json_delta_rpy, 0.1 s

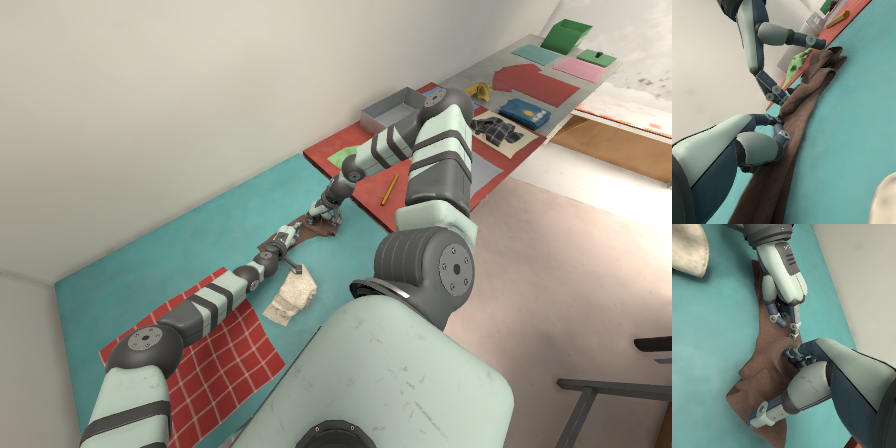R 387 -357 828, -18 -9 -98, 89 42 -20, 81, tips 13 -9 104, 18 87 105, 4 88 105, -10 88 102. L 444 -263 790, 18 -33 -93, -40 84 -38, 0, tips 27 -66 79, 24 -93 102, 5 -34 53, -8 -32 49. Base. Head -52 58. Camera 96 -57 1490, 32 -42 -85, -79 -62 0

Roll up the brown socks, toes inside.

{"right": {"position": {"x": -3.5, "y": -1.8, "z": 0.4}, "index": {"index_x": 0.0, "index_y": 1.0, "index_z": -0.2}}}
